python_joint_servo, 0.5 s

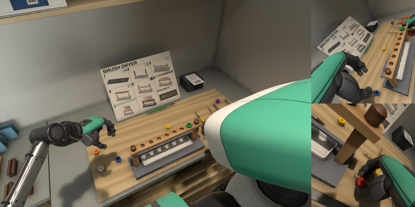R joints 6 53 -22 134 22 -77 48, 409 -212 26, 0 0 -100, 100 -2 0, 23, tips 15 32 124, 24 70 125, 6 71 125, -10 43 56, -22 42 51. L joints 87 87 -70 117 116 -57 -17, 442 243 249, 0 -24 -97, -70 70 -17, 34, tips 14 -22 124, 24 -71 125, 7 -71 125, -10 -40 65, -22 -39 60. Torso joints 259. Base. Camera -1 247 763, 68 -30 -66, -44 -89 -5
right.servo_j([0.098, 0.925, -0.376, 2.346, 0.377, -1.337, 0.844])
right.gripper.move(0.023)
right.move_thumb(0.015, 0.032, 0.124)
right.move_index(0.024, 0.070, 0.125)
right.move_middle(0.006, 0.071, 0.125)
right.move_ring(-0.010, 0.043, 0.056)
right.move_little(-0.022, 0.042, 0.051)
left.servo_j([1.527, 1.512, -1.230, 2.040, 2.031, -0.998, -0.292])
left.gripper.move(0.034)
left.move_thumb(0.014, -0.022, 0.124)
left.move_index(0.024, -0.071, 0.125)
left.move_middle(0.007, -0.071, 0.125)
left.move_ring(-0.010, -0.040, 0.065)
left.move_little(-0.022, -0.039, 0.060)
torso.move(0.259)
base.move(0.000, 0.000, 0.000)

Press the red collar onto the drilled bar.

right.servo_j([0.161, 0.979, -0.283, 2.404, 0.577, -1.383, 0.761])
right.gripper.move(0.005)
right.move_thumb(0.016, 0.044, 0.120)
right.move_index(0.023, 0.063, 0.124)
right.move_middle(0.006, 0.066, 0.123)
right.move_ring(-0.010, 0.044, 0.056)
right.move_little(-0.021, 0.042, 0.051)
left.servo_j([1.527, 1.511, -1.230, 2.039, 2.031, -0.998, -0.292])
left.move_thumb(0.014, -0.023, 0.124)
left.move_middle(0.006, -0.071, 0.125)
left.move_little(-0.021, -0.039, 0.060)
